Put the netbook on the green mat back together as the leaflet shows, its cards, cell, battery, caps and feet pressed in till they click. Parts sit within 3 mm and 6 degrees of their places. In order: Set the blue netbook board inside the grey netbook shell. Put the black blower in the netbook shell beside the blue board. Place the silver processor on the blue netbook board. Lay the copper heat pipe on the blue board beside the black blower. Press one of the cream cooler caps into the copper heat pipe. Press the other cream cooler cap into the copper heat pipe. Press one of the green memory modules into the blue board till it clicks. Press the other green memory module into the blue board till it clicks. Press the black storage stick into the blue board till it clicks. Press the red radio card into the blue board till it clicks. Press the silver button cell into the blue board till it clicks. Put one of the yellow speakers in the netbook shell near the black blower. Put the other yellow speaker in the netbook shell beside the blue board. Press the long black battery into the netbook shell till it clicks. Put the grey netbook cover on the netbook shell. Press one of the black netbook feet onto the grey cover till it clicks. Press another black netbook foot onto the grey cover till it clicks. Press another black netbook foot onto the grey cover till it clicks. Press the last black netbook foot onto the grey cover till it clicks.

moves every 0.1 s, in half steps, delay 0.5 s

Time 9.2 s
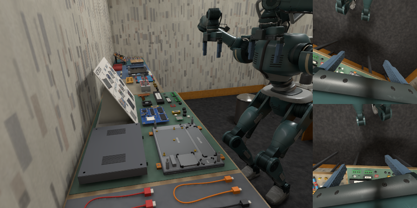C522 R578540528499600500542501409110e585499602 L612537450500600500541500409110e678494417

hold
B501501500
B503503499
B506507497
B510510496
B513514495
B516517494
B519520492
B522523491
B524525490
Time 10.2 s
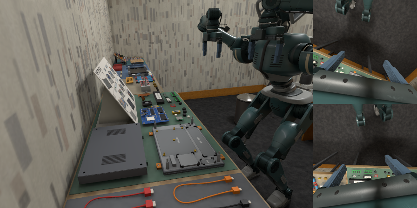C522 R578540527499600500542500409110e584499601 L612537449500600500541500409110e677494415

B527528489
B529530488
B532533488
B533535487
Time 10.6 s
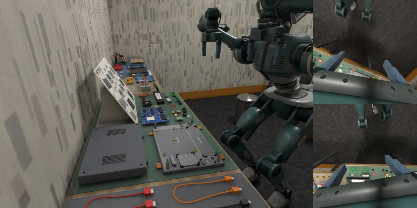C522 R575540520499600500540500408110e582499594 L607537442500600500540500408110e672494407

B535536486
B536537486
B537538485
B538539485
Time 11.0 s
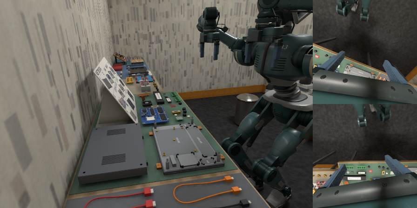C522 R569540508499600500537500407110e579499582 L599537429500600500537500407110e663494392

B538540485
B539541485
B539541484
B539539484
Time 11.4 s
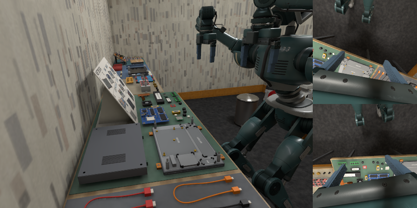C522 R561540493499600500534500406110e574499566 L588537413500600500533500406110e650494373

B538539484
B537538485
B536537486
B535536487
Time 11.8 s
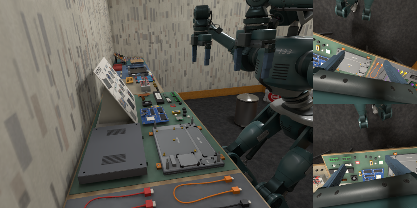C522 R551540477499600500529500404110e568499549 L575537395500600500529500404110e635494353

B533534487
B531533487
B529531488
B526528490
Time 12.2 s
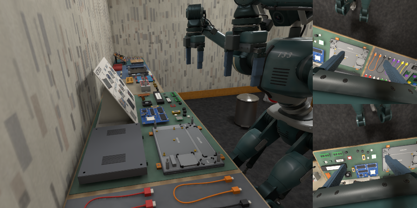C522 R541540461499600500525500403110e561499533 L561537379500600500524500403110e619494334

B524525491
B521522491
B518519492
B515516494
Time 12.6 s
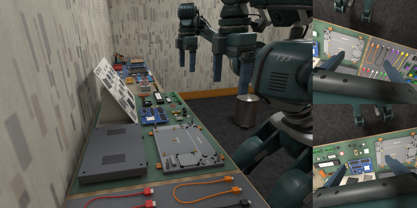C522 R531540448499600500521500402110e554499519 L548537365500600500521500402110e605494317

B512512496
B509509497
B506506497
hold
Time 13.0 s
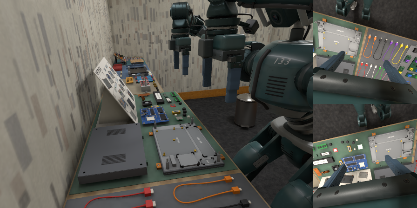C522 R524540438499600500518501402110e549499508 L538537354500600500518500402110e594494306

hold
hold
hold
hold
